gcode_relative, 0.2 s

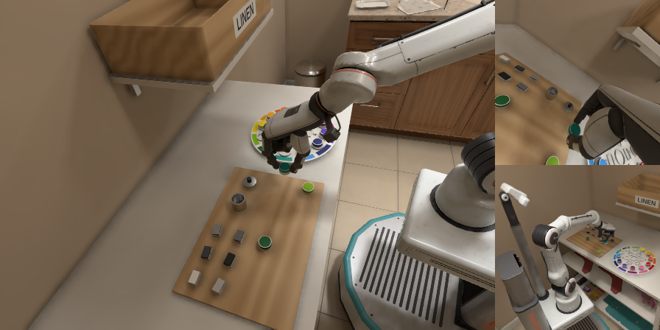R 515 212 893, 0 2 -100, 99 16 0, 13, tips 21 42 177, 22 91 178, 10 64 89, -14 61 79, -31 59 72. Camera 282 663 1438, 43 -54 -72, -85 -52 -11

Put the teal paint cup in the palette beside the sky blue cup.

G91 G1 X19.2 Y-39.0 Z-2.3 A0.1 B0.1 C-5.5 S0.0
